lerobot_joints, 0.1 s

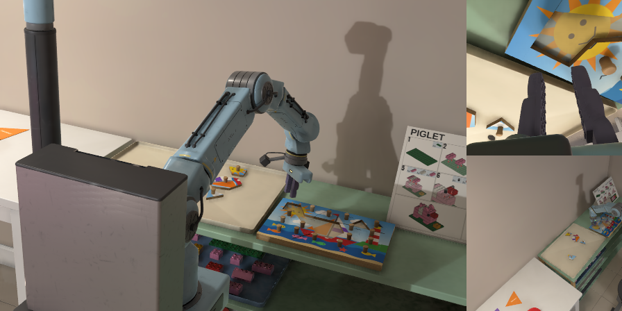R joints 4 59 -11 69 -4 69 8, 681 -95 69, -8 7 -99, -71 -70 1, 23. Torso joints 499. Base. Camera -910 -489 859, 87 31 -39, 37 -93 7
{"j1.pos": 4.2, "j2.pos": 59.2, "j3.pos": -10.9, "j4.pos": 69.0, "j5.pos": -4.2, "j6.pos": 68.9, "j7.pos": 7.6, "grip.pos": 32, "t1.pos": 498.9, "forward.pos": 0.0, "left.pos": 0.0, "turn_left.pos": 0.0}

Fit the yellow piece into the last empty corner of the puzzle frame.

{"j1.pos": 0.8, "j2.pos": 60.8, "j3.pos": -12.8, "j4.pos": 66.2, "j5.pos": 1.2, "j6.pos": 73.4, "j7.pos": 21.9, "grip.pos": 32, "t1.pos": 498.9, "forward.pos": 0.0, "left.pos": 0.2, "turn_left.pos": 0.0}
